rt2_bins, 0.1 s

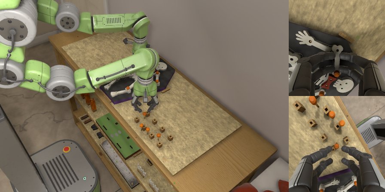R 427 -338 72, 0 0 -100, -82 57 0, 23, tips 19 -19 147, 18 20 146, -18 20 146, -18 -19 146. L 607 -66 41, 6 4 -100, 87 49 7, 7, tips 18 12 130, 18 -11 130, -18 -11 130, -18 12 130. Base. Camera -20 -911 893, 42 55 -72, 80 -60 2

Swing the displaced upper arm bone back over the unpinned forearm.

0 128 128 128 128 128 128 209 128 128 128 128 128 128 128 128 128 128 128 128 127 127 128 128 128 135 255 128 128 128 128 128 128 128 128 128 128 128 128 128 128 128
